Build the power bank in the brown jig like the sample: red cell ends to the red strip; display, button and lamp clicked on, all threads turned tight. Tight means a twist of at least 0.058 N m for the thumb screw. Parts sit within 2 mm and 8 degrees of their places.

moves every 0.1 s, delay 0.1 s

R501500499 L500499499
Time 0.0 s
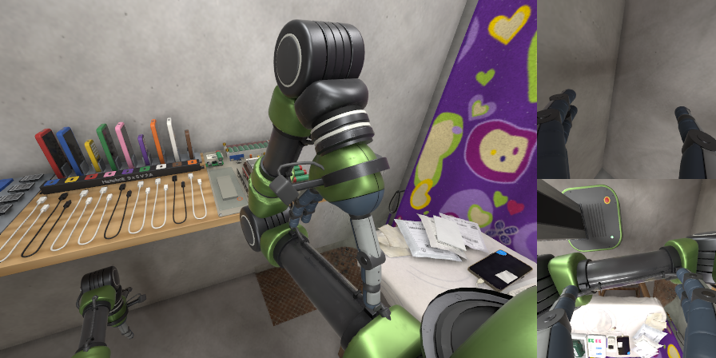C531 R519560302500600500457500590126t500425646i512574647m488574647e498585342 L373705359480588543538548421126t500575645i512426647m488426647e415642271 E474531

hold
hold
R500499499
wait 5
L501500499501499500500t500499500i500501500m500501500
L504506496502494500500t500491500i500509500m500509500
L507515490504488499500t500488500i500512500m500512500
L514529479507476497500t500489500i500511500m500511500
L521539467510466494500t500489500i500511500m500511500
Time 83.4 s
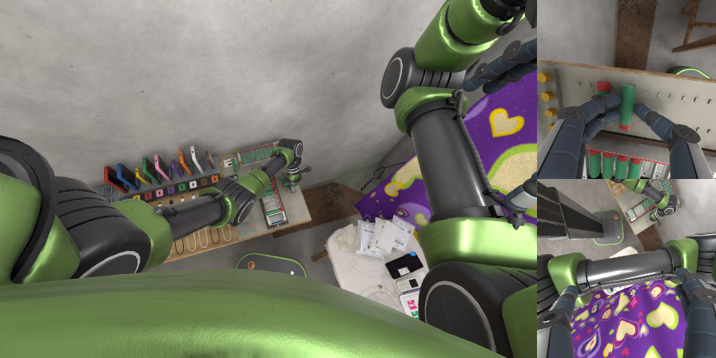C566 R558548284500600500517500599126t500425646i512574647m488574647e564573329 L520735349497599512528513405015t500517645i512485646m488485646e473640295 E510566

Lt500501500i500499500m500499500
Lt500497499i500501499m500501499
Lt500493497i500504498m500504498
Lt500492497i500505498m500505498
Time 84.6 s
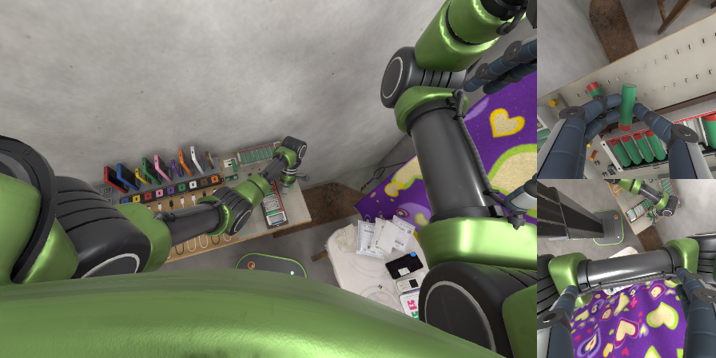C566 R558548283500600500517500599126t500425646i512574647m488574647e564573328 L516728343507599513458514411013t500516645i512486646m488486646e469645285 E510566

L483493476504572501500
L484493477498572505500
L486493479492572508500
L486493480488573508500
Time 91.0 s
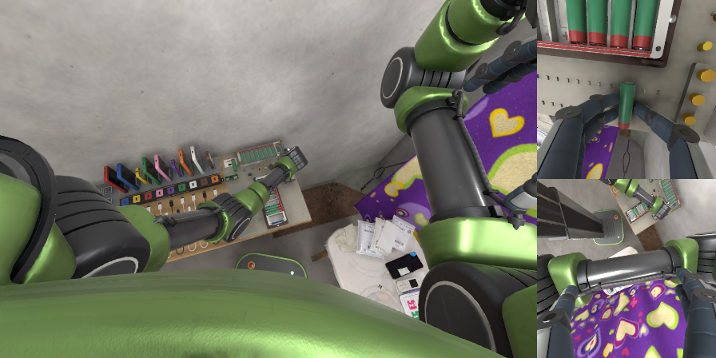C566 R558548283500600500517500599126t500425646i512574647m488574647e564573329 L518735358504599488472513595019t500518645i512482646m488482647e470645285 E510566

Lt500496500
Lt500495500i500502500m500501499
Lt500499500m500503499
Lt500496499i500504499m500506498
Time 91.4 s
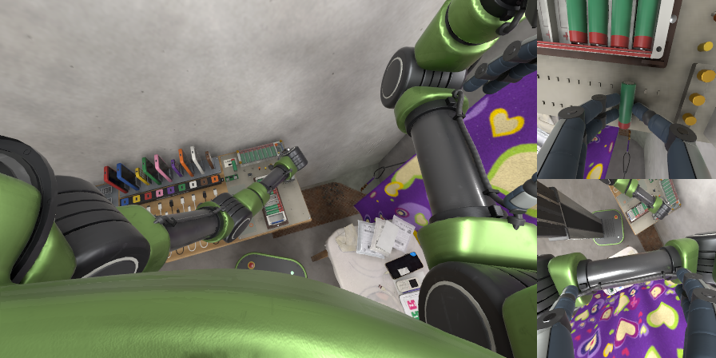C566 R558548283500600500517500599126t500425646i512574647m488574647e564573329 L518735358504599488472513595015t500516646i512484647m488484647e470645285 E510566

L499500499t500493497i500506498m500508498
Lt500492496i500508497m500509497
hold
L499496499t500493497m500509497
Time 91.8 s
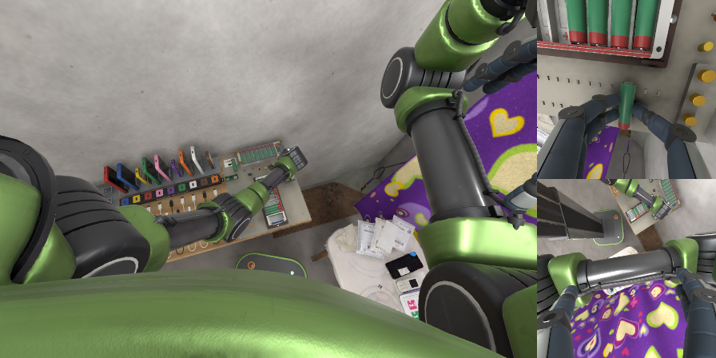C566 R558548283500600500517500599126t500425646i512574647m488574647e564573328 L518736357504599488472513595013t500515645i512485646m488485647e470645285 E510566

L499489499
L496481494500501500500
L491475486499501500500
L482477470496500499500
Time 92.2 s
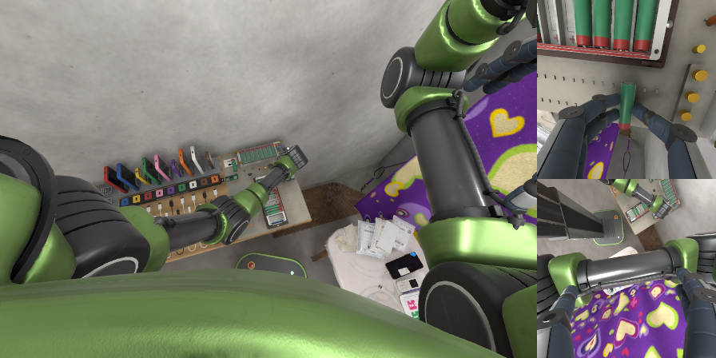C566 R558548283500600500517500599126t500425646i512574647m488574647e564573328 L517731356504599487473513595013t500515645i512485646m488485647e467647282 E510566

L472483453494500498500
L465491440493500498500
L461496435492500498500
L466499443493500498500
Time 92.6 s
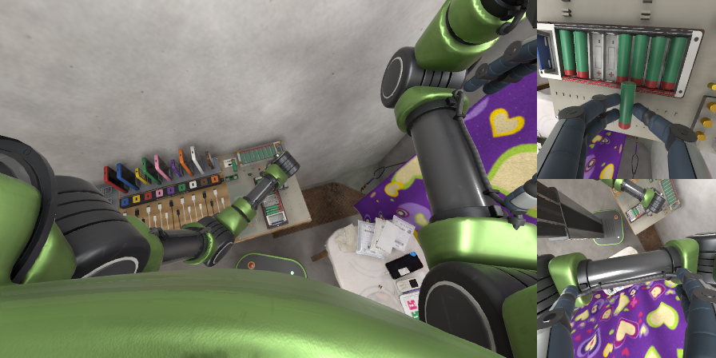C566 R558548283500600500517500599126t500425646i512574647m488574647e564573329 L505726336506598479473522594013t500515645i512485646m488485647e455653266 E510566

L475501458494500499500
L486503475
L493502488498500500500
hold
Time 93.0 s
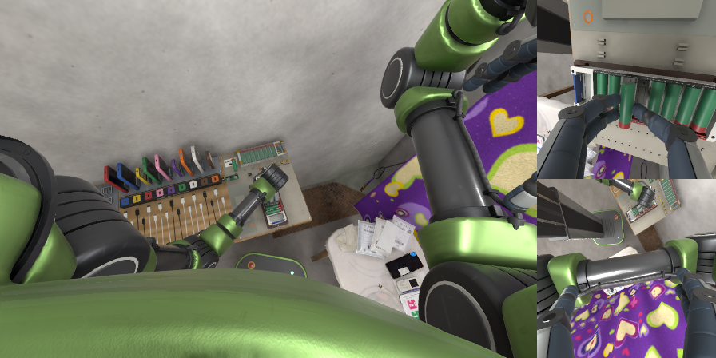C566 R558548284500600500517500599126t500425646i512574647m488574647e564573329 L500727327507597476473525593013t500515645i512485646m488485647e448654258 E510566

hold
hold
hold
L500502499
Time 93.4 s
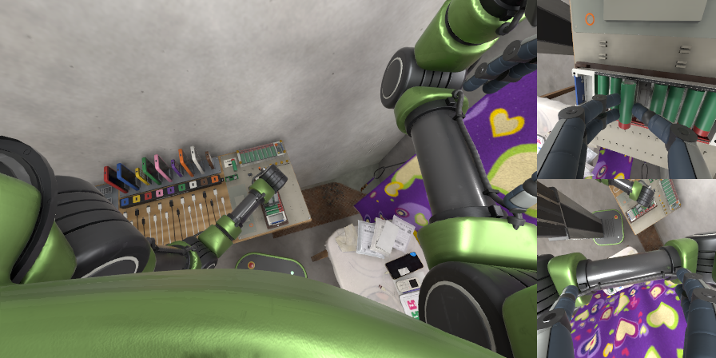C566 R558548284500600500517500599126t500425646i512574647m488574647e564573329 L500727327507597475473526593013t500515645i512485646m488485647e447654258 E510566

L500505499500500499500
L501509499
L500511499
L500510500501500499500
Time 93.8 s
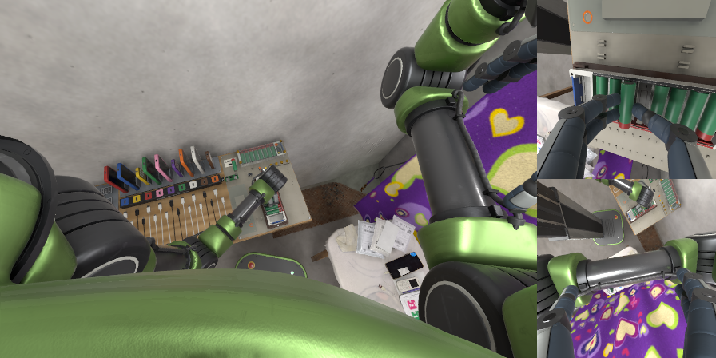C566 R558548284500600500517500599126t500425646i512574647m488574647e564573329 L500730327508597475473526593013t500515645i512485646m488485647e448654258 E510566

L500507499
hold
hold
hold
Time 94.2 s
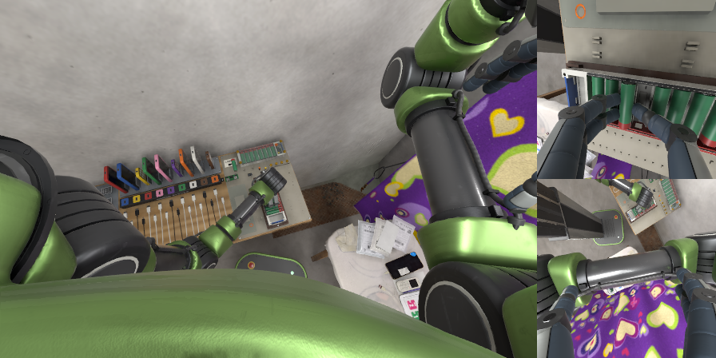C566 R558548284500600500517500599126t500425646i512574647m488574647e564573329 L500732327508597476474526593013t500515645i512485646m488485647e448654258 E510566

hold
hold
hold
hold
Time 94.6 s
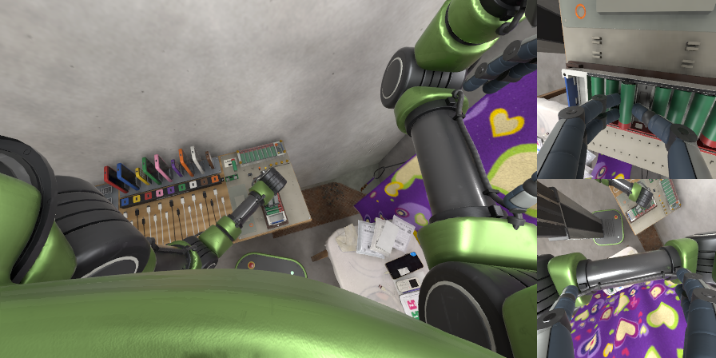C566 R558548284500600500517500599126t500425646i512574647m488574647e564573329 L500732327508597476474526593013t500515645i512485646m488485647e448654258 E510566

hold
hold
hold
hold
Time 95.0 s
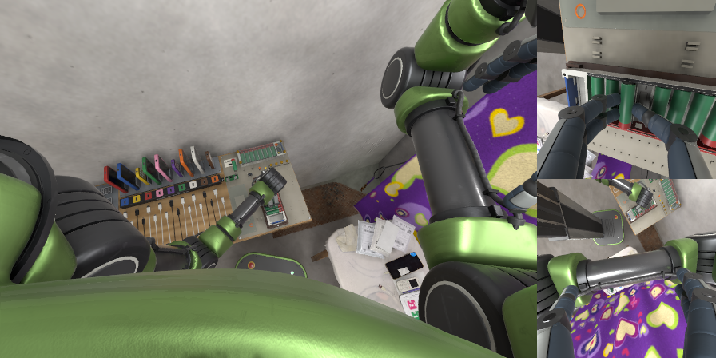C566 R558548284500600500517500599126t500425646i512574647m488574647e564573329 L500732327508597476474526593013t500515645i512485646m488485647e448654258 E510566

hold
hold
Lt500494498i500506498m500506498
Lt500498499i500502499m500502499
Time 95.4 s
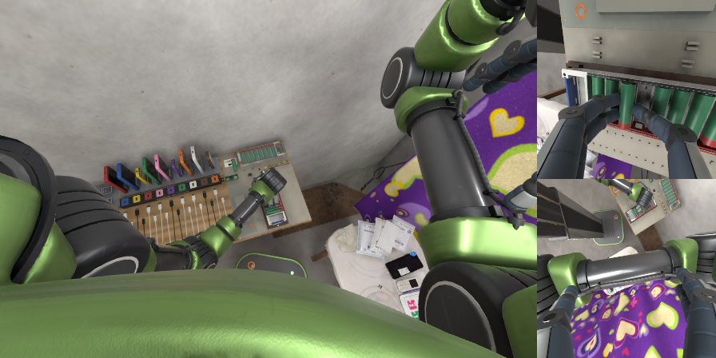C566 R558548284500600500517500599126t500425646i512574647m488574647e564573329 L500732327508597476474526593013t500515645i512485646m488485647e448654258 E510566

Lt500501500i500499500m500499500
Lt500502500i500498500m500498500
Li500498500
hold
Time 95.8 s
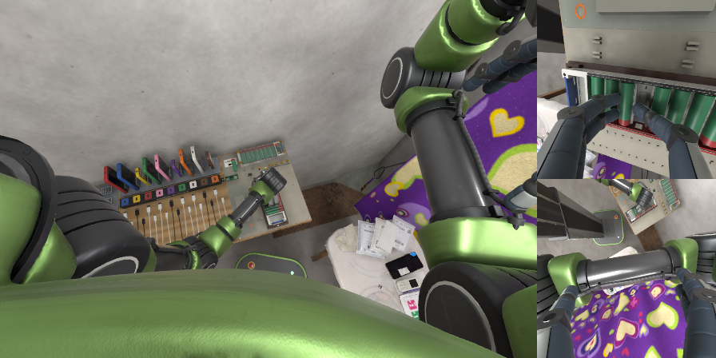C566 R558548284500600500517500599126t500425646i512574647m488574647e564573329 L500732327508597476474526593017t500517645i512483646m488483647e448654258 E510566

Lm500498500
L499495500
L497490502500499500500
L489485510501490501500
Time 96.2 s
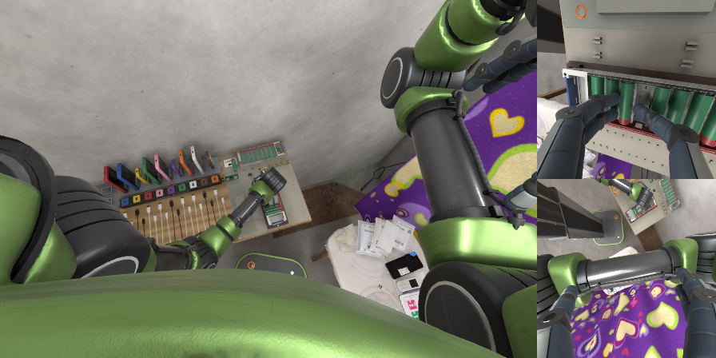C566 R558548284500600500517500599126t500425646i512574647m488574647e564573329 L500730327508597476473526593018t500517645i512482647m488482647e448654258 E510566

L478484520502479502500t500501501
L465487533503465503500
L454492543504454504500
L447496549504446503500t500501500
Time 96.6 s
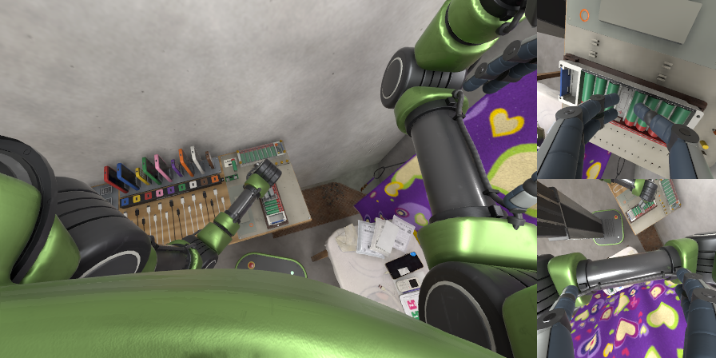C566 R558548284500600500517500599126t500425646i512574647m488574647e564573329 L488726339514598484437522574020t500518646i512482647m488482647e448654260 E510566

L444498551503443502500
L443499552502442500500
L442499552501443498500
L444499551500445496500
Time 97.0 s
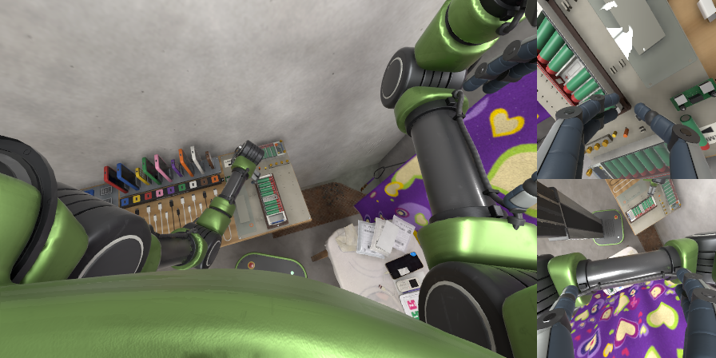C566 R558548284500600500517500599126t500425646i512574647m488574647e564573329 L472726355521598496406521527020t500519646i512482647m488481647e450652271 E510566

L447500548499448495500
L459502537499459495500
L471503525499472496500
L485503512499485498500
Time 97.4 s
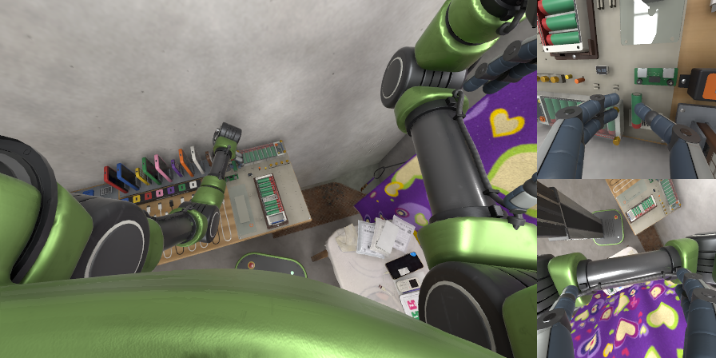C566 R558548283500600500517500599126t500425646i512574647m488574647e564573328 L457727369526596507407527477020t500519646i512482647m488481647e449649285 E510566

hold
hold
hold
hold
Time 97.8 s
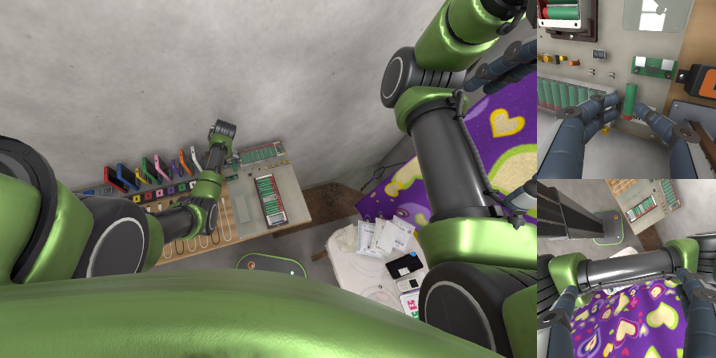C566 R558548283500600500517500599126t500425646i512574647m488574647e564573328 L455727370527596508408528471020t500519646i512482647m488481647e448648287 E510566

hold
hold
hold
L500499499
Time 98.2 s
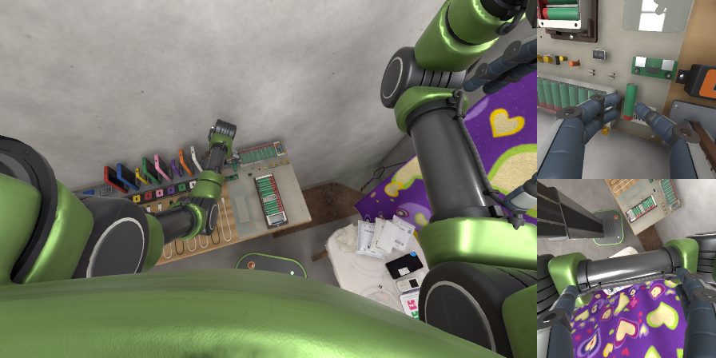C566 R558548283500600500517500599126t500425646i512574647m488574647e564573328 L456727370526596508408528471020t500519646i512482647m488481647e448648287 E510566

hold
hold
hold
hold
